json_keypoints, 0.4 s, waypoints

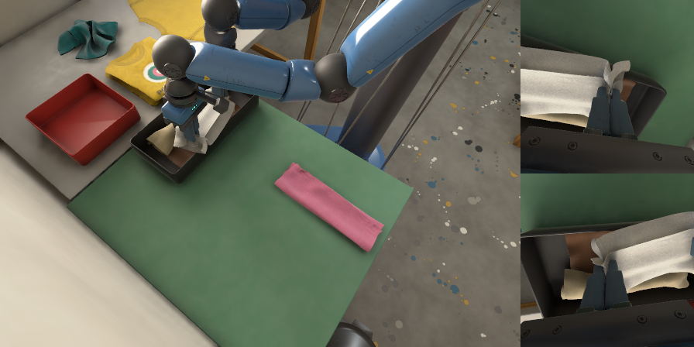R 459 -44 899, 14 8 -99, 79 59 16, 6. L 567 39 898, 6 3 -100, 80 60 7, 5. Base. Camera 600 497 1503, -21 -42 -88, -91 42 1
{"right": {"points": [441.5, -54.1, 1017.6, 448.6, -52.1, 897.1, 469.1, -36.9, 901.4]}, "left": {"points": [559.3, 35.8, 1017.9, 576.7, 46.9, 899.0, 556.4, 31.6, 897.3]}, "base": [0.0, 0.0, 0.000]}

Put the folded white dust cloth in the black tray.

{"right": {"points": [441.4, -70.5, 1014.8, 451.2, -65.6, 894.8, 468.5, -56.1, 898.3]}, "left": {"points": [571.7, 2.7, 1016.1, 591.3, 13.9, 897.5, 567.6, 0.8, 895.5]}, "base": [0.0, 0.1, 0.000]}
